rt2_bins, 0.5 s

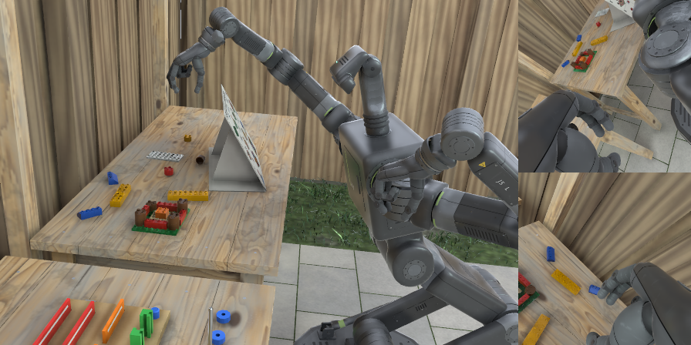R 601 -260 352, 0 0 -100, 100 -1 0, 44, tips 15 17 124, 24 76 125, 6 76 126, -10 40 66, -22 40 59. L 161 372 273, 0 0 -100, -62 78 0, 28, tips 15 -25 124, 24 -68 125, 6 -68 125, -10 -40 66, -21 -39 60. Base. Camera 548 1271 724, -11 -92 -38, -99 9 6

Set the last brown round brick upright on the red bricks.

0 129 128 127 128 129 128 139 128 128 128 128 128 128 128 128 128 128 128 128 128 128 128 129 127 128 128 128 128 181 128 128 128 128 128 128 128 128 128 128 128 128 128 128 128 181 34 69
